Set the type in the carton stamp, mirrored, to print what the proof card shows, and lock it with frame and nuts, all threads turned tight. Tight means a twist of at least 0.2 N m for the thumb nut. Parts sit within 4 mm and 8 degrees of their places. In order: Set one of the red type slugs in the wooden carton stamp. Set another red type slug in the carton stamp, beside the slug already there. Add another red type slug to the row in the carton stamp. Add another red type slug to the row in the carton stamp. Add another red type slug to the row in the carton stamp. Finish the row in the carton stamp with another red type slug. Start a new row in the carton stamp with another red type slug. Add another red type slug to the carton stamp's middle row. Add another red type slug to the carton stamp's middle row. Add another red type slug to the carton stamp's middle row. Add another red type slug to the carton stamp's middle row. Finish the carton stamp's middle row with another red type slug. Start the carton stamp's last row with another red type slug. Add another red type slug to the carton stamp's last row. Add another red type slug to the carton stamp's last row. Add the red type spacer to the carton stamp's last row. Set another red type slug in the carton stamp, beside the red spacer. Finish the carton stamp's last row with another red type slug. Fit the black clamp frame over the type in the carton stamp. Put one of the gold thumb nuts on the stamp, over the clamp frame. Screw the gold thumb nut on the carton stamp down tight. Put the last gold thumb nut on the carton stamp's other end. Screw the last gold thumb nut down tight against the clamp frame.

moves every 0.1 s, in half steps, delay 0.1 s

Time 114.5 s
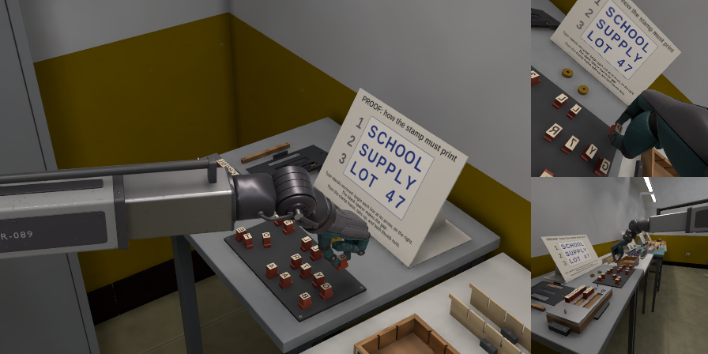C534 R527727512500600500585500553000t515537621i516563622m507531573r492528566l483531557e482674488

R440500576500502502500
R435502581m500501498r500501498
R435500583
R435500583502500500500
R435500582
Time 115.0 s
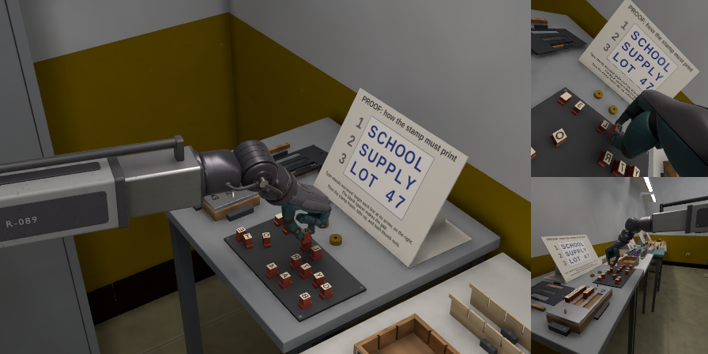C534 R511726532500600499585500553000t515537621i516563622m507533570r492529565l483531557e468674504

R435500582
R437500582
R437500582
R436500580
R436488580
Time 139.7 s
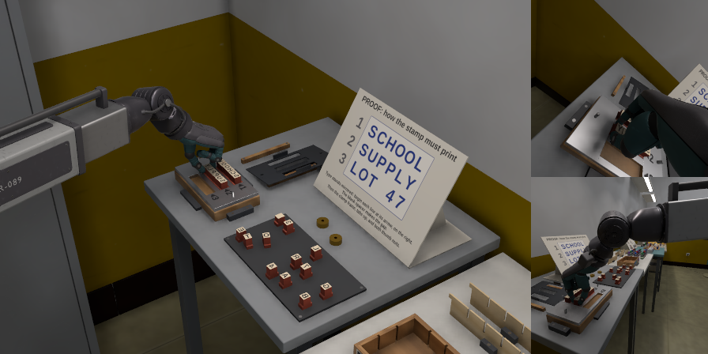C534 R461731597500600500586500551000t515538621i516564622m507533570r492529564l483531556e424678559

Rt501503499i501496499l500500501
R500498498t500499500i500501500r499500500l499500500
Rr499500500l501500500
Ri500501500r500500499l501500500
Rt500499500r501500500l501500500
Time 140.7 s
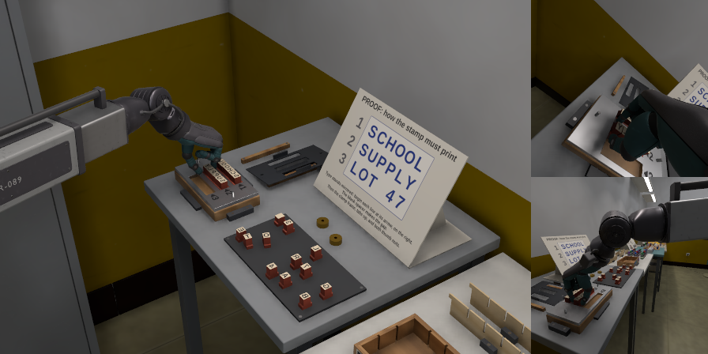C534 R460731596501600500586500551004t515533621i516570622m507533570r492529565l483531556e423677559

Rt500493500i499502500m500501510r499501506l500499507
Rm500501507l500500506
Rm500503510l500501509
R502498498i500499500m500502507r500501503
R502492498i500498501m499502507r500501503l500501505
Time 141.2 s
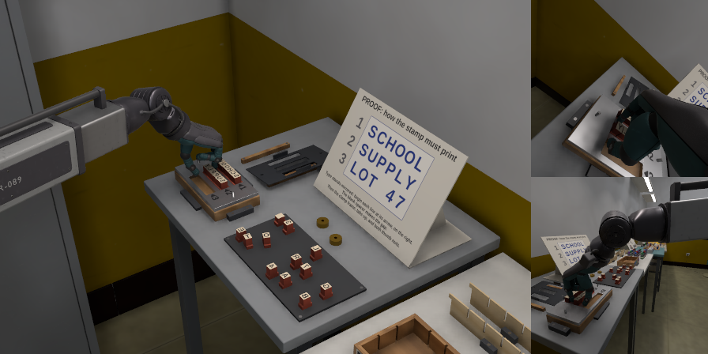C534 R460731596500600500586500551012t515526621i515572622m507534581r492530572l482531565e423677559

R502484498m499501503r500501503l500502504
R500476498m500501502r500501503l500501502
R503472496l500501502
R512478486r500500502l500500502
R526488472i500497500m500500501
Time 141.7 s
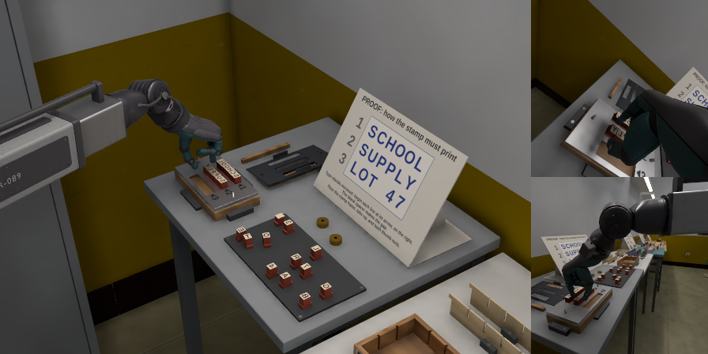C534 R461725595501600500586500551012t515526621i515570623m507536586r492531577l482532569e424673557

R546496448i500495499
R563500430500498500500t501505499i501491499m500500499r500500498l501500499
R570500421t500502501i500501500m500501500r499500500l500500501
R570500421t500502500i500499500m499500500r500500499l501500500
R570500421t501507499i501494499m500499498r500499497l501500498
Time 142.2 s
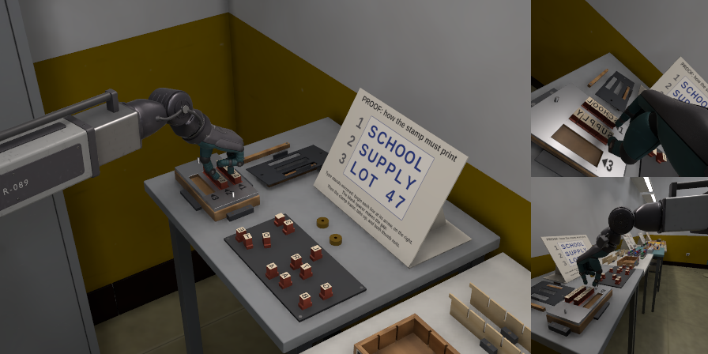C534 R474725580500600500585500552008t515528622i515565623m506536586r491531578l482532570e433672546

R570500421t500499500i500502500m500500501r499500500l500501501
R568500419m500500501r500500501
R568500419500498500500t499496501
R570500421l501500501
R570500421
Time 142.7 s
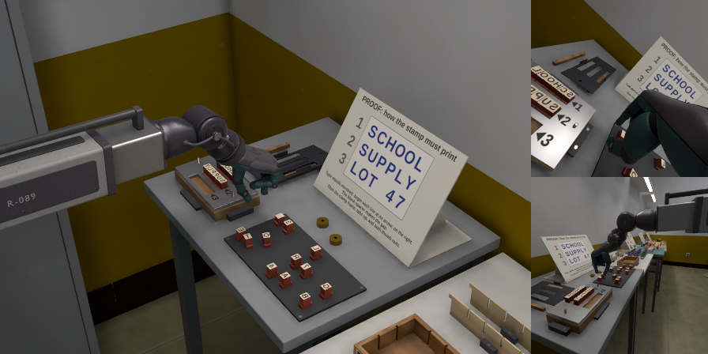C534 R491725559500600500585500553009t515528622i515567623m506536587r491531578l481533571e447672529

R570500421
R568500421
R568500421
R568500423500500500500
R558510434
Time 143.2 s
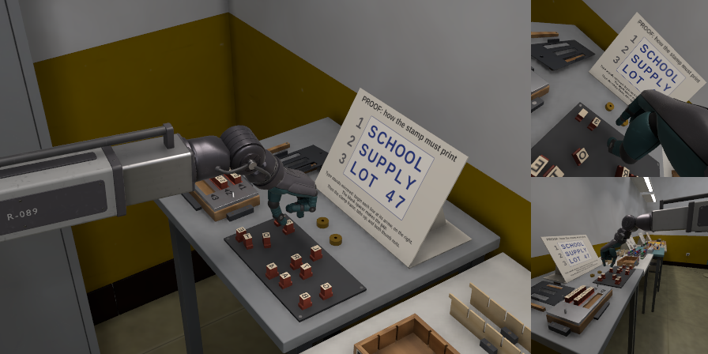C534 R509725539500600500585500553009t515527622i515567623m506536587r492531579l482532571e463672513

R546520446
R532526464
R519526481
R507518491
hold
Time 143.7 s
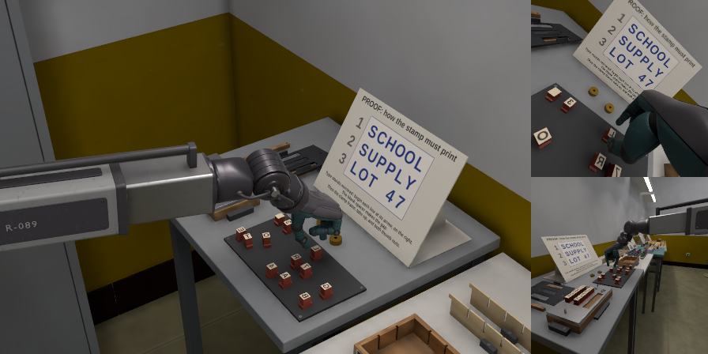C534 R518730528500600500585500553009t515527622i515567623m506536587r492531579l482532571e473676503

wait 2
R502500500
R502502500
R502514502
R504526503
R504526501500502500500
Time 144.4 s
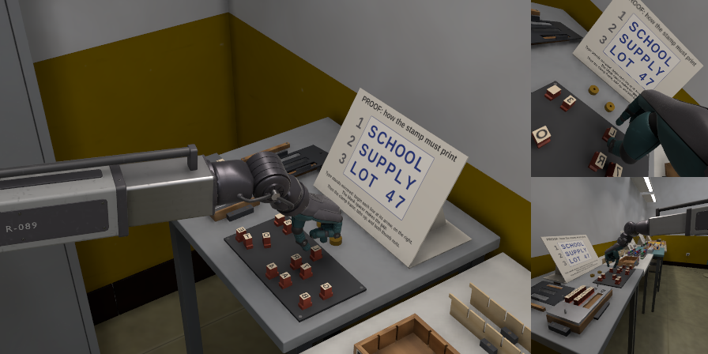C534 R518731528500600500585500553009t515527622i515567623m506536587r492531579l482532571e473678503

R502518500
R500510500
Rt500502500i500501500
R502502498t500506500i500498500
Ri500495500
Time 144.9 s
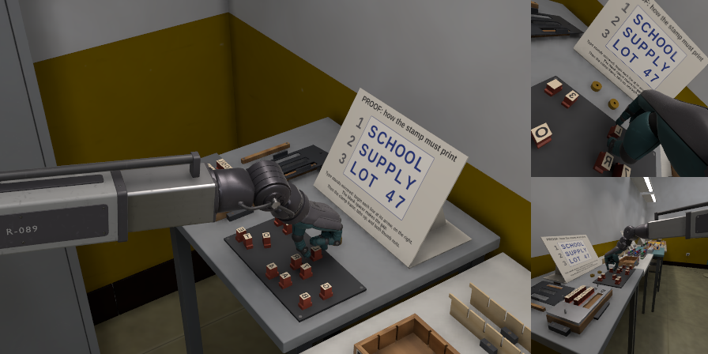C534 R518736529500600500585500552009t515528622i515567623m506536587r492531579l482532571e473682503

Rt500505500i501492499
R500500500t500504500i500497500
Ri501497499
Rt500504498i500496499m500500499r500500499l500500499
Rt501509496i501490497m500499496r500499496l501499497
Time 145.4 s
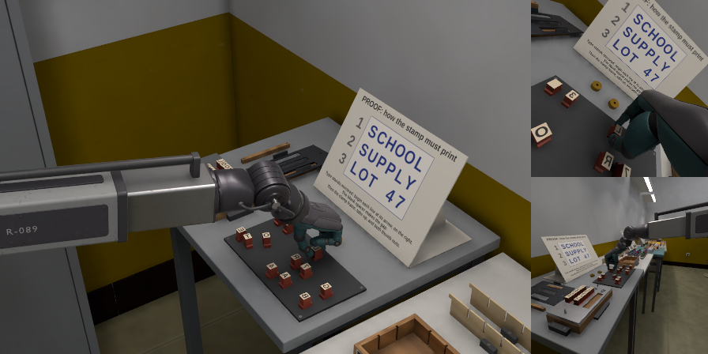C534 R518736529500600500585500552001t515534622i516563622m506536587r492531579l482532571e473682503

Rt502514494i502485496m500498496l502499496
Rm500498496r500499496l502499496
Rm501498496r500499496l502500496
Rm501498496r500499496l501499496
Rm500499496r500499496l501499496
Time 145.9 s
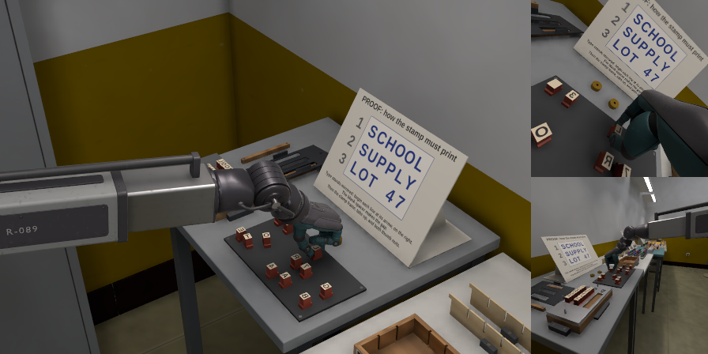C534 R518736529500600500585500552000t515535621i516561622m506534582r492530574l483531565e473682503

R502488500m500499496r500499496l501499496
R500472500m500499496r500499496
R495458503m500499496r500499496l500500498
R486456512m500499496r500499496l500501498
R472468526
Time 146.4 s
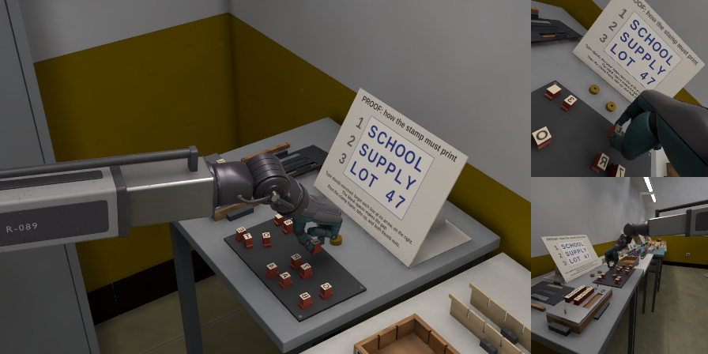C534 R517729529500600500585500552000t515535621i516561622m507532575r492528568l484530559e471675504

R456486540m500500497r500500496l500501499
R439496556
R428498564
R423500570m500501498r500501498l501500500
R423500570
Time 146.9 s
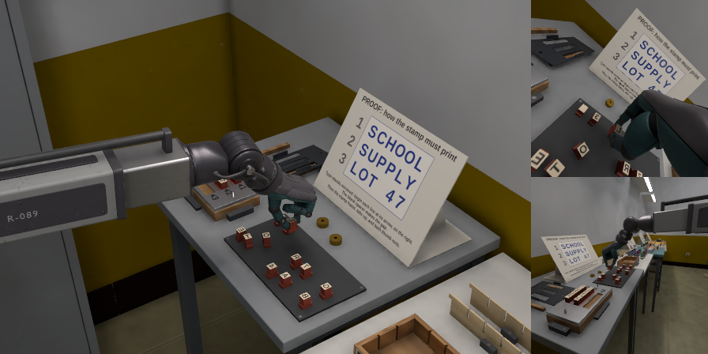C534 R505726541500600500585500552000t515535621i516561622m507532572r492528565l483531557e460674513

R423500570
R423498570
R423488570
R423476570
R423476570
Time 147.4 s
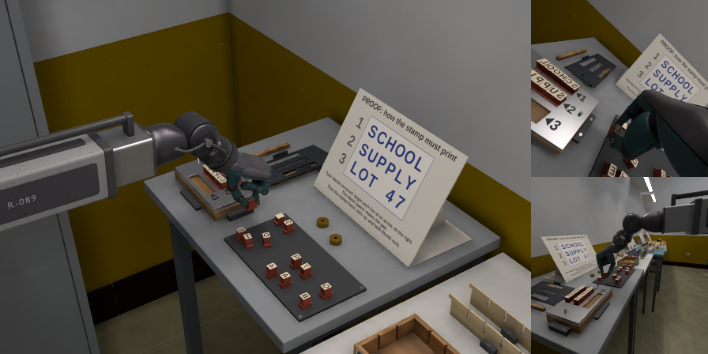C534 R484725559501600500585500552000t515535621i516561622m507533570r493529565l483531557e442673527

R423482568500498502500
R433492559
R446498549
R465504531
R481508517
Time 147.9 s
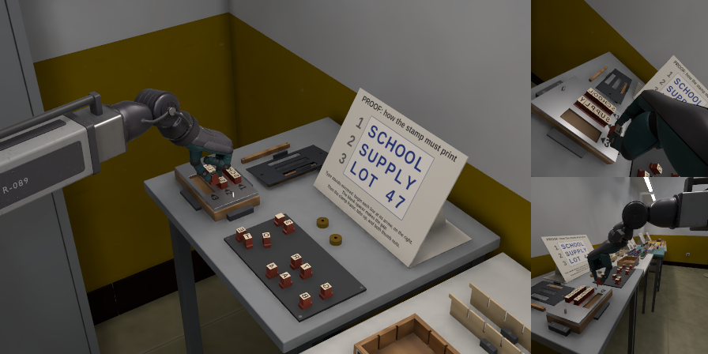C534 R465721576500600499585500553000t515535621i516561622m507533570r493529565l483531557e427670540

R493522507
R500532500
R502524498
R504508499
hold
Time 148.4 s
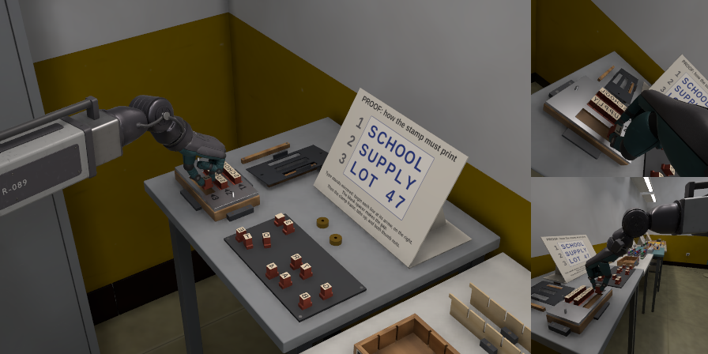C534 R463727578500600500585500553000t515535621i516561622m507533570r493529565l483531557e424674542

R502500498
R502502498502500498500
R503506494508504489500
R501510490515506480500
R497512490518504476500
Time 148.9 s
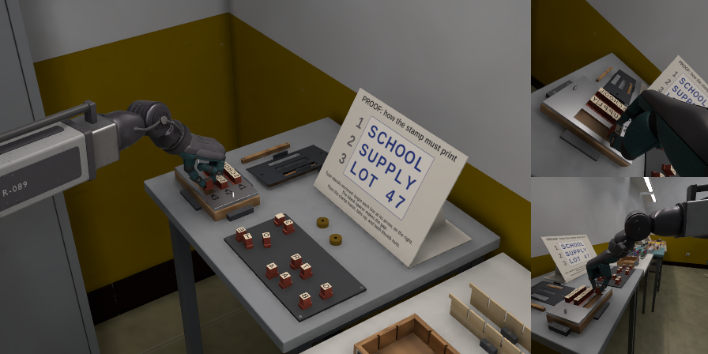C534 R463728578505600503586494551000t515535621i516561622m507533570r493529565l483531557e423675541

R495510491513502480500
R495506495508500487500
R497504495503500496500
R502504498495500509500
R510506499487500520500
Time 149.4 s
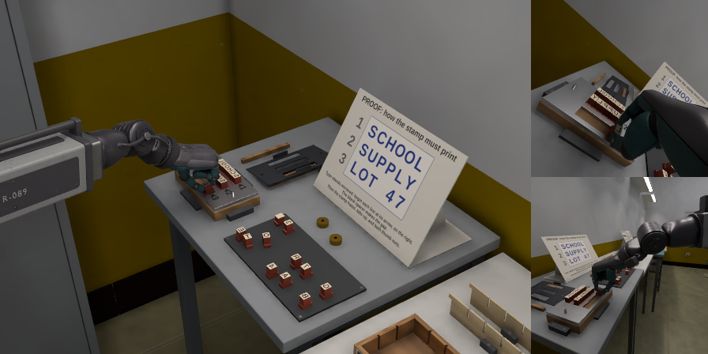C534 R462729577517598511585480549000t515535621i516561622m507533570r493529565l483531557e416681536

R512508502484500524500t501511496r499500498
R512508502486500524500
R508504501492500515500
hold
R502500498500500502500
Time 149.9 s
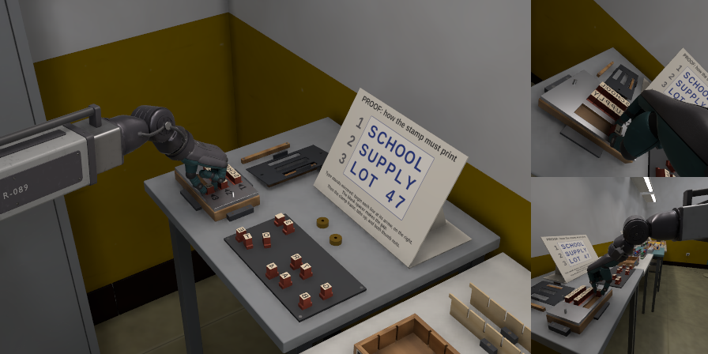C534 R463731577500600501586500550000t515535621i516561622m507533570r492529564l483531557e425677541

hold
hold
Rt502509497i502490497r500500499
R500498498t500503499i500497499l500500501
Rt500499500i500501500r499500500l499500500
Rr499500500l501500500
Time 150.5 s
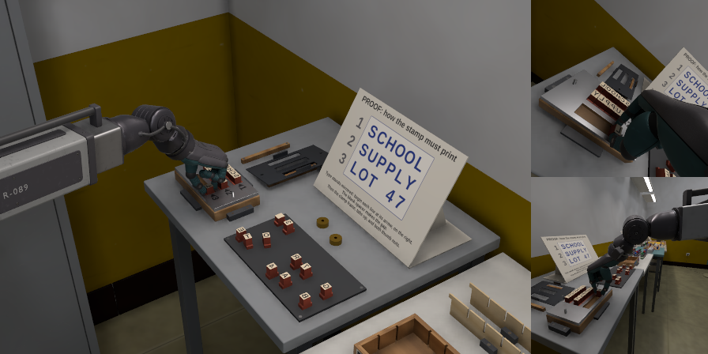C534 R463731577499600501586500550000t515535621i516561622m507533570r492529564l483531557e425677541

Rt500499500i500501500r500500499l501500500
Rt500499500r501500500l501500500
R500500498t500497500i499503501
R499500496t500493500i499507501m500500504r500500503l500500502
R497500495m500501506r499499505l500500508
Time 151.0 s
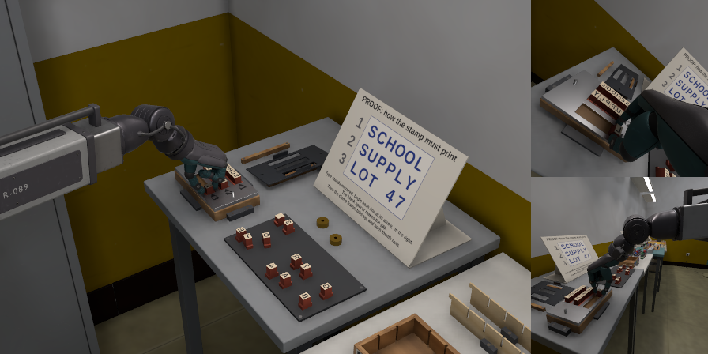C534 R463731577499600501586500550002t515531621i515565623m507533570r493528565l483531556e425677541

R497500495t500495500m500502511r499502509l500500506
Ri500501500m500501506r499502507l500501509
Rm500500507r500501504
Rm499501505r500501503l499501505
Rm499501505r500501503l499501504
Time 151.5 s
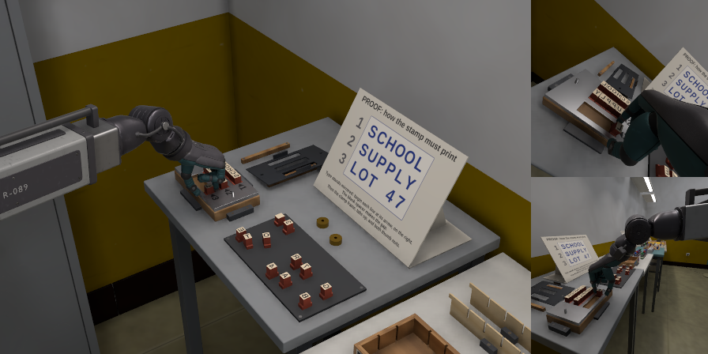C534 R462731576499600501586500550011t515526621i515570623m507534582r492530575l483531567e424677540

hold
R502492498m500501502l500501502
R502484498m500501502
R502474498m500501501
R505470497500496500500
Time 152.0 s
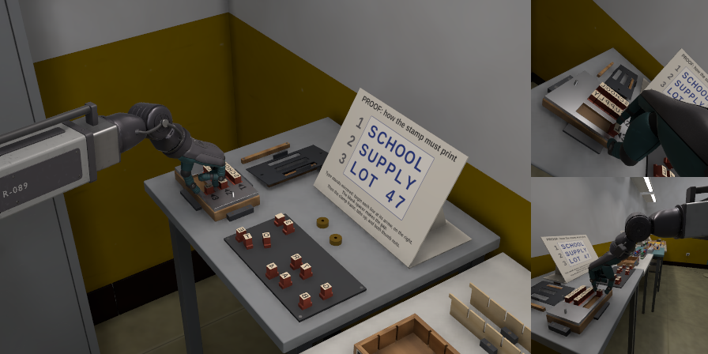C534 R462729576499600501586500550012t515525621i515570623m506536586r492531578l482532570e424676540

R514478484500486500500
R527490470500472500500t500501501i500498500
R548498446500448500500t500501500i500497500
R565500427500430500500t501507499i501492499m500500498r500500498l501500499
R575498416502422500500t500501500i500499500m500501500r499500500l501500501
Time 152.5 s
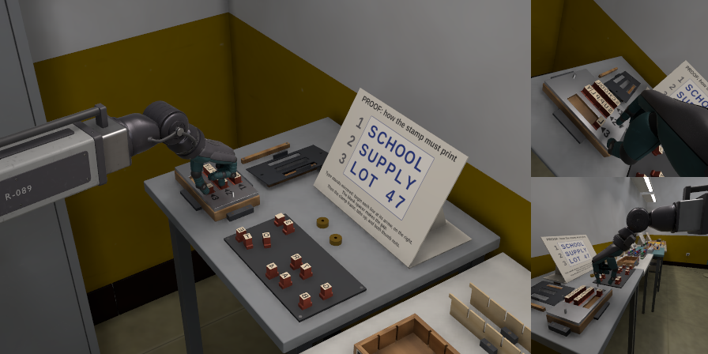C534 R469725568500600500569501572010t515526622i515568623m506536586r492531578l482532570e431672532

R575498416502418500500m500500501
R577498416502418500500t500498501r500500501
R575502418500420500500
R565510429500432500500
R551520443500446500500
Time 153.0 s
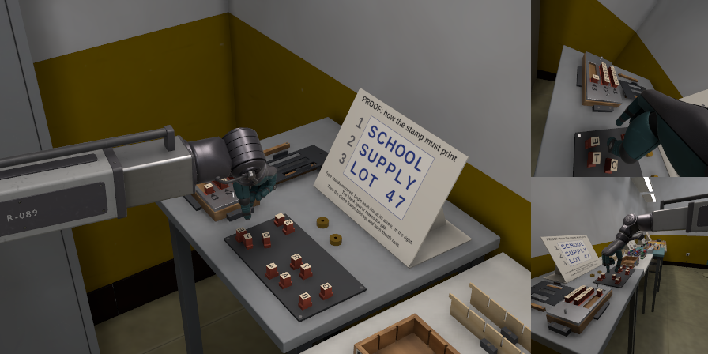C534 R488725547500600500505500600009t515527622i515567623m506536587r491531579l482532571e463673511

R534526461500464502500
R522526477498478502500
R510518489
hold
R500502500500500500500
